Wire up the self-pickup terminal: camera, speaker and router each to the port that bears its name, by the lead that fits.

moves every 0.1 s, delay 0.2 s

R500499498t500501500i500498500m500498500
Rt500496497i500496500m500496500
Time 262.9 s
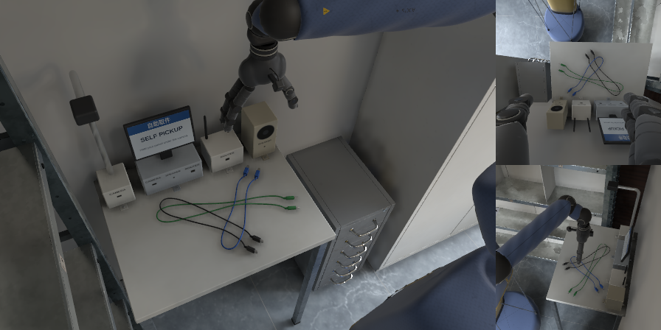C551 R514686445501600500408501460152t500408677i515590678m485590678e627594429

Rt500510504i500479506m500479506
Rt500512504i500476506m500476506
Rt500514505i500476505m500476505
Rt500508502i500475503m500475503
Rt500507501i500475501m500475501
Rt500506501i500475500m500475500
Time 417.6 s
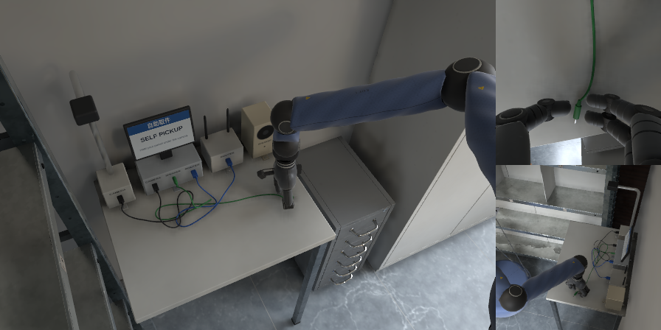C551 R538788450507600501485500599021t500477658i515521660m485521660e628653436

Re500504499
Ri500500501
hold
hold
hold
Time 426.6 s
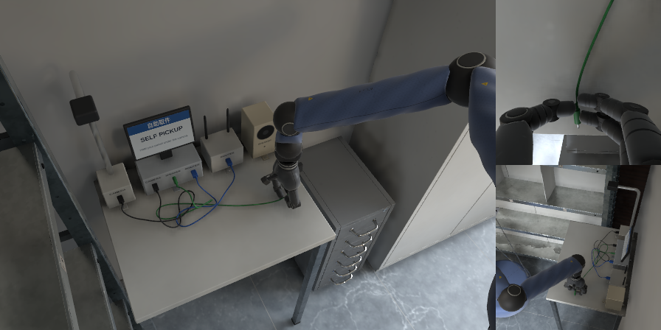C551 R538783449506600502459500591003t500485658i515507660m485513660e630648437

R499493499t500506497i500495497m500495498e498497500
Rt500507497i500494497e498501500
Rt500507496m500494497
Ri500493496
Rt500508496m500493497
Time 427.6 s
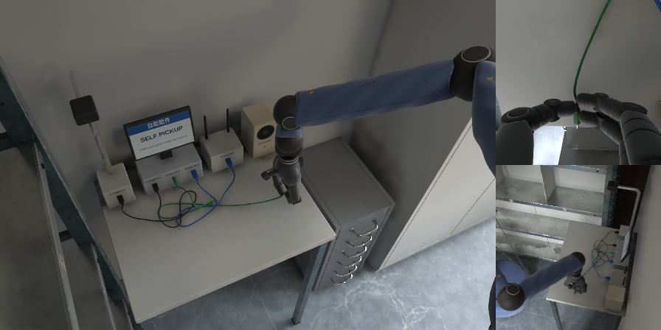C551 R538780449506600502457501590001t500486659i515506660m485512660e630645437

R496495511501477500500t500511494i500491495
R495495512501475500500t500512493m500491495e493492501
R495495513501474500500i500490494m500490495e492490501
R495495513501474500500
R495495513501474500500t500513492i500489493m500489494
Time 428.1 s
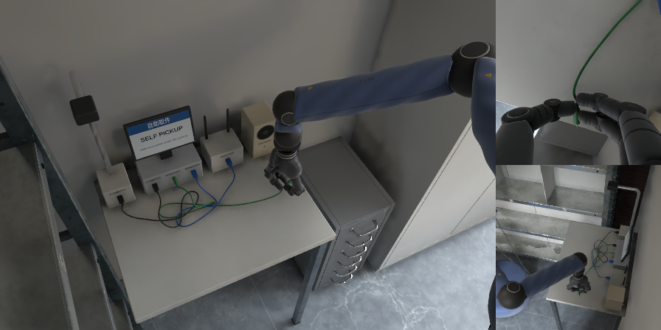C551 R536779456505600505424500565000t500486659i515505661m485512660e627641437

R496496512501473500500
R495495513501473500500t500514491
R496495514500474500500i500488493m500488494e494492501
R495495513500474500500t500515491e494491501
R495495514501473501500t500515490i500488492m500487493e496492500
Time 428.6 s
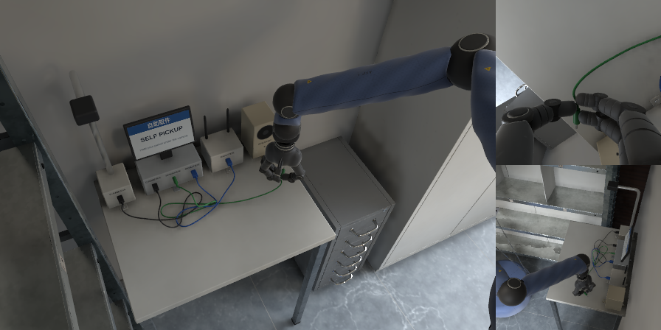C551 R534777464501600508402500520000t500486659i515505661m485511660e625636437

R495496515501474501500t500516490i500487492
R493499520501478500500m500487493
R490503522500482500500t500517489i500487491m500486493
R489505521500489500500i500486491
R492505517501496500500t500518488m500485492
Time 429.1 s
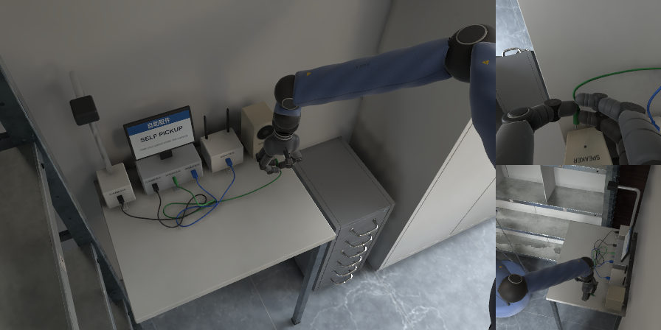C551 R530776474497600507404499474000t500486659i515505661m485511660e620633437

R495502508
Rt500517489i500487491m500486492
Rt500513492i500489494m500489495
Rt500511494i500492495m500491496
Ri500492495
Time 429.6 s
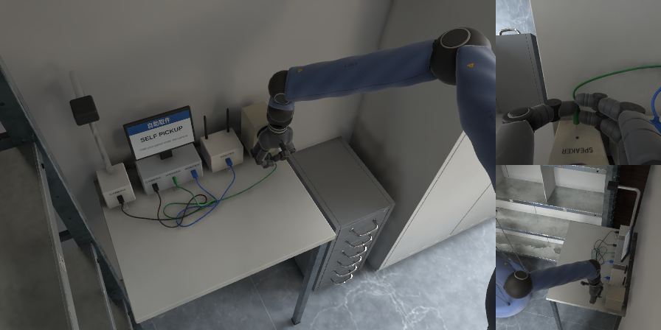C551 R527779480497600507406499467000t500487659i515504661m485511660e617635437

R499498499500499500500
R499498502499498500500
R498497505498497499500
R497497506498496498500
R497497506498495498500
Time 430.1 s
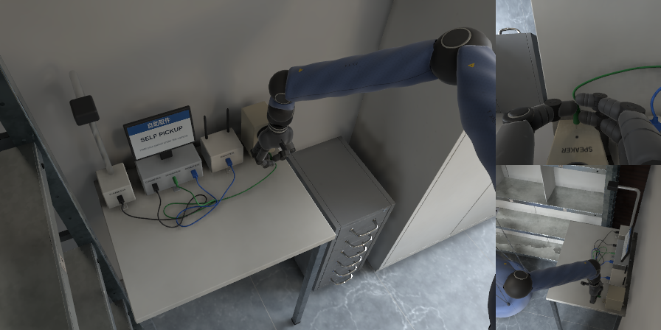C551 R527778481496600506406499465000t500486660i515505661m485511661e616635437

R497498506499496499500
R498499505e490502500
R498499503
R498499502
R498499502
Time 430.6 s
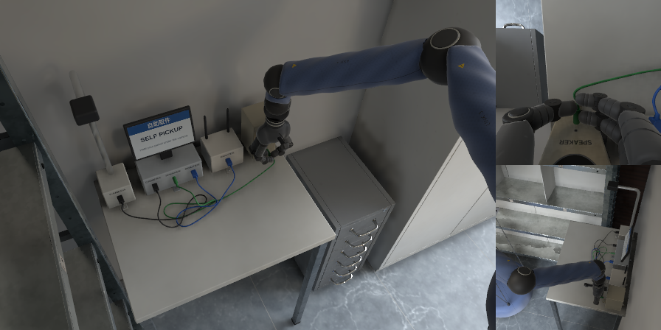C551 R526778485498600504408500460000t500486660i515505661m485511661e611634437

R499500501
R498499502
R498498503
Rt500512492i500490494m500490495
Rt500514491i500489493m500488494
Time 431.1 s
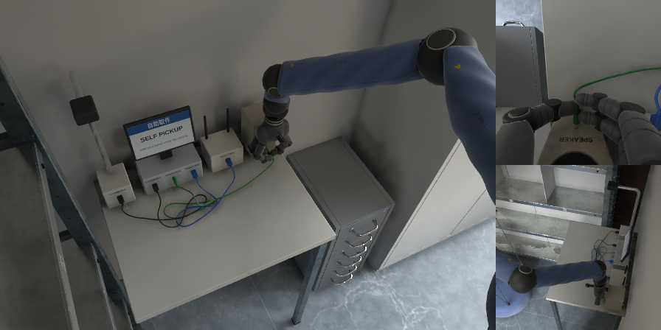C551 R525779486498600504409500460000t500486660i515505661m485511660e609635437

R499498501t500516489i500487491m500487493
Rt500518488i500486490m500485492
Rt500520486i500484489m500483491
R499498501t500521485i500483488m500482490
R498498503
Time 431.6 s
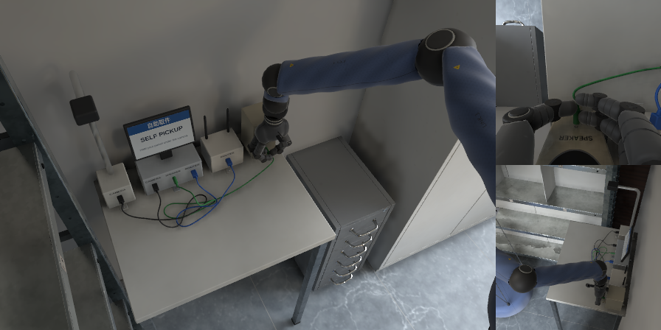C551 R525779486498600504409500460000t500487660i515504661m485511660e609635437

R497498504
R498498504
R497498505
R497498507
R496498508
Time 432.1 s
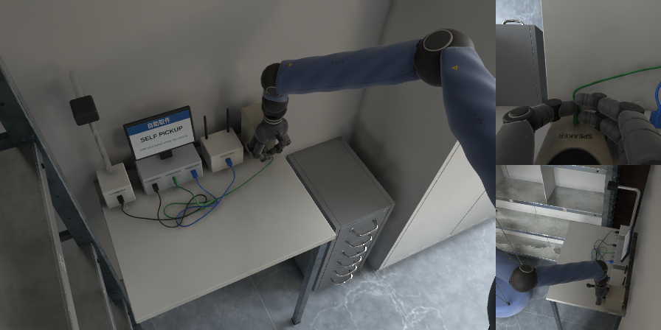C551 R524779487498600504409500460000t500487660i515504661m485511660e608636437

R496498508
R496498507
hold
hold
R497498505
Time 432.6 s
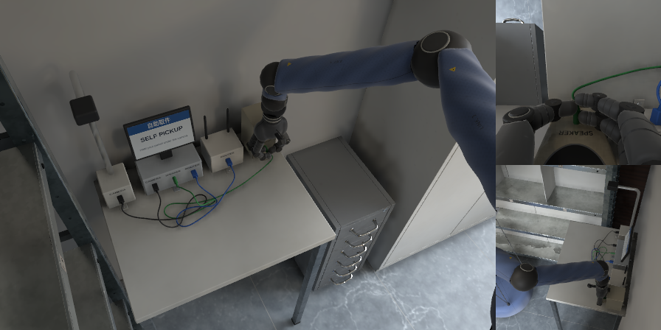C551 R524779489498600504409500459000t500487660i515504661m485511660e606637437

R498498502
R499498500
R500498498
hold
hold
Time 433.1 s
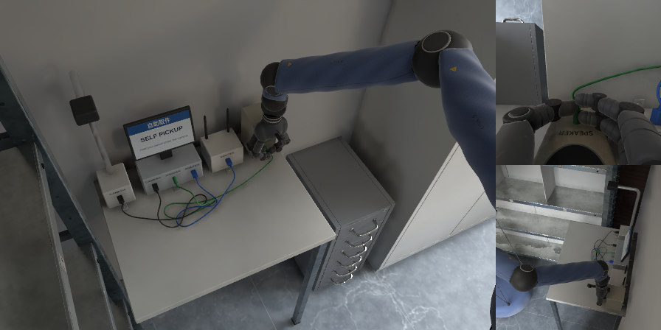C551 R524779489498600504409500460000t500487660i515504661m485511660e608636437

hold
R500499498t500514489i500492492m500489493
Rt500500496i500508498m500502498
Rt500489500i500518499m500512500
Rt500487501i500520500m500513500
Rt500487502i500515501m500513501
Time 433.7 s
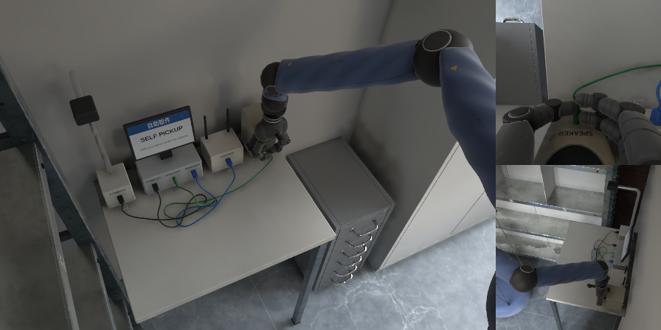C551 R524779488498600504409500460001t500486658i515507659m485512659e608636437

Rt500495500i500507501m500505501
Rt500500499i500501500m500501500
Rm500499500
hold
R500496498
R501487496
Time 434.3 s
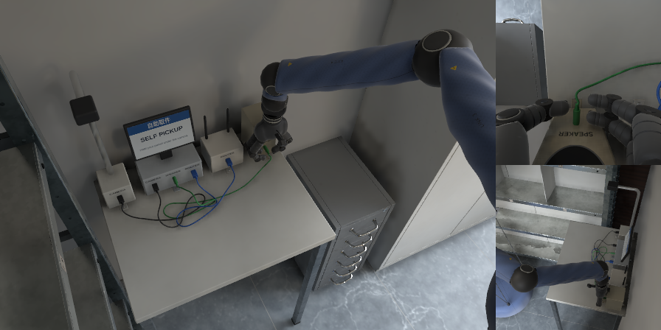C551 R524779488498600504408500460027t500475659i515524660m485524660e608636437

R503477492
R506470485e511481500
R510468477499500500500
R513468469
R515471465498500499500
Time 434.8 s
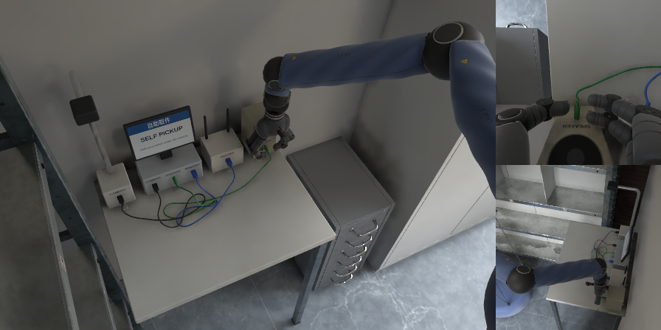C551 R527767482498600504408500460026t500475659i515524660m485524660e616627437

R517473463
R516474463498500499500e521484498
R514477467497500499500
R511481473
R506489483
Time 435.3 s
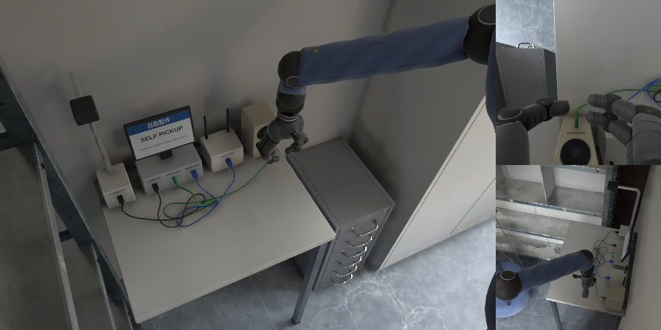C551 R535754465498600502408500460026t500475659i515524660m485524660e631617436

R502495494499500499500
hold
hold
R502495492t500496500i500504500m500504500
R505490486t500488502i500513503m500513503
